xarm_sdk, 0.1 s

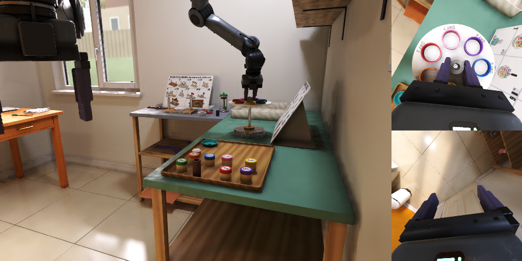R 442 -400 307, 0 0 -100, 0 100 0, 94. L 17 590 198, -36 34 -87, 68 73 0, 31. Base. Camera 834 -465 374, -74 62 -26, 65 76 -2
right.set_servo_cartesian([442.4, -399.9, 306.5, -180.0, 0.0, 180.0])
right.set_gripper_position(850)
left.set_servo_cartesian([17.3, 590.1, 198.1, 179.9, -29.9, 137.0])
left.set_gripper_position(282)
base.move(0.0, 0.0, 0.0)

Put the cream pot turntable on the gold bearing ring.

right.set_servo_cartesian([442.3, -399.4, 306.7, -180.0, 0.0, 180.0])
left.set_servo_cartesian([18.1, 590.6, 196.1, 179.9, -30.0, 137.0])
left.set_gripper_position(0)
